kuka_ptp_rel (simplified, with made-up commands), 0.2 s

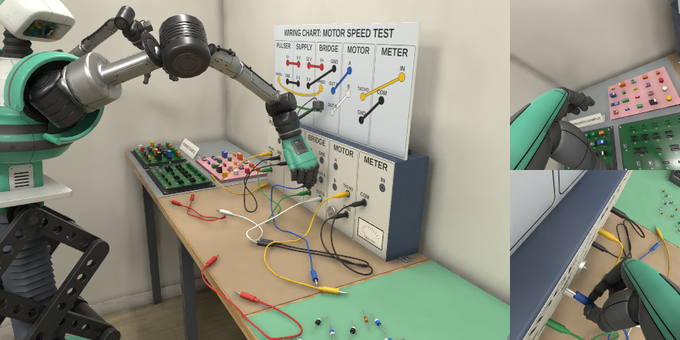R joints -45 132 18 80 102 -59 132, 554 -485 116, 32 24 -92, -29 -90 -34, 0, tips 15 37 124, 16 58 126, 7 45 63, -10 43 56, -22 42 51. L joints 98 41 -62 108 66 -100 59, 512 113 353, 0 0 -100, -100 0 0, 96, tips 15 12 123, 21 -106 124, 4 -106 125, -13 -107 122, -28 -104 102. Torso joints 255. Base. Camera -320 -1164 510, 67 67 -31, 70 -71 -1

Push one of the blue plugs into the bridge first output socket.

R: PTP_REL {A1 -0.68, A2 0.25, A3 0.38, A4 -0.88, A5 0.37, A6 0.02, A7 -0.47}
L: PTP_REL {A1 0.00, A2 -0.06, A3 -0.03, A4 -0.09, A5 -0.03, A6 0.02, A7 -0.03}
